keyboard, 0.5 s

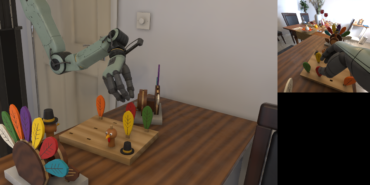R -28 324 938, 42 86 -27, -49 -4 -87, 26, tips 19 33 148, 31 79 150, 8 79 150, -13 48 79. Camera 477, 1 32 95, 100 -4 0

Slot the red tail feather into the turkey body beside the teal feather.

> d8 f42 s5 x18 thumb 0 4 0 index 0 -9 0 middle 0 -8 0
